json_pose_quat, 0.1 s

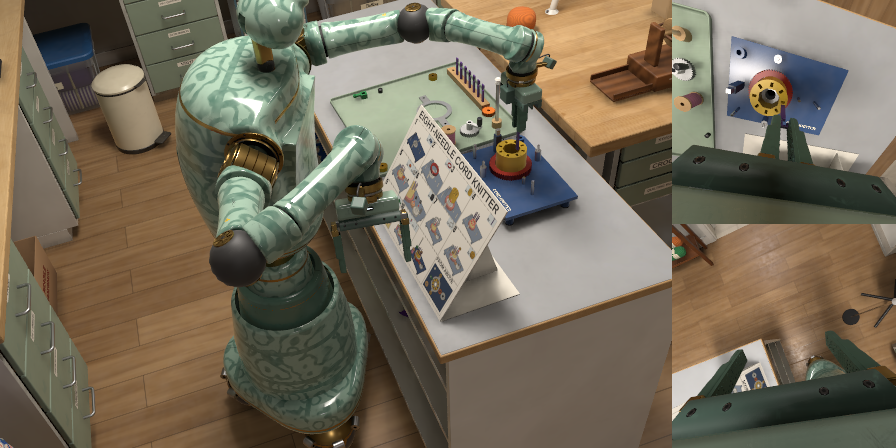R 344 -399 283, 10 -40 -91, -96 -26 1, 110. L 634 136 196, 1 -1 -100, 44 -90 1, 11. Base. Camera 512 -1316 1241, -18 71 -68, 98 13 -12
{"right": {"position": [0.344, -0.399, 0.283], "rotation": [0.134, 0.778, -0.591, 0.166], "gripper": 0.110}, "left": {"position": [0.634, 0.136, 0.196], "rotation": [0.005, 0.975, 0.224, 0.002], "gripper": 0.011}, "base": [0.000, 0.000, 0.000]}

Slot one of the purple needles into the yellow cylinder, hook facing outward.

{"left": {"position": [0.634, 0.136, 0.184], "rotation": [0.003, 0.975, 0.220, 0.005], "gripper": 0.006}}
